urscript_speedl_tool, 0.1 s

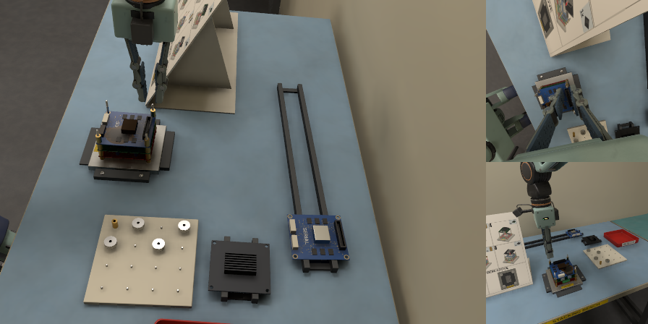R -119 554 680, 0 100 -1, 100 0 -1, 18. Base. Camera 675, 7 73 68, 100 -9 0

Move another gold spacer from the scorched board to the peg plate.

speedl(in_tool([0.010, -0.002, 0.009, 0.00, 0.00, 0.00]), a=5)
rq_move(222)
set_base([0.000, 0.000, 0.00])
